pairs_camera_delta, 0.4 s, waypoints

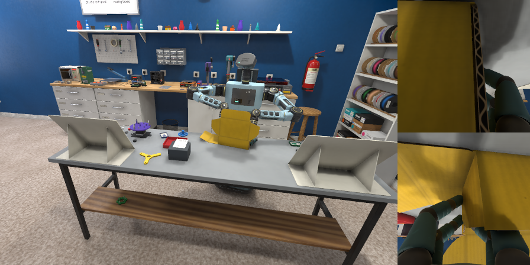R 158 20 1393, -17 95 -25, 97 12 -22, 0, tips 19 -6 130, 19 6 130, -19 7 130, -19 -5 130. L 350 73 1316, -25 93 -27, 94 17 -31, 4, tips 19 12 128, 19 -8 128, -19 -8 129, -19 12 130. Base. Camera 637, 2 -91 -42

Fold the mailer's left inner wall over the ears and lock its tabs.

R: position x=-1 y=+7 z=+3 rotation rx=+1.3 ry=+0.0 rz=-0.1 thumb thumb_x=+0 thumb_y=+20 thumb_z=-12 index index_x=+0 index_y=-30 index_z=-21 middle middle_x=+1 middle_y=-31 middle_z=-21 ring ring_x=+0 ring_y=+31 ring_z=-22 | L: position x=-1 y=+11 z=+4 rotation rx=-7.5 ry=-1.3 rz=+2.6 grip=-4 thumb thumb_x=+0 thumb_y=-10 thumb_z=-4 index index_x=+0 index_y=+15 index_z=-8 middle middle_x=+0 middle_y=+17 middle_z=-9 ring ring_x=+0 ring_y=-20 ring_z=-10 | base forward=+0 left=+0 turn_left=+0.0
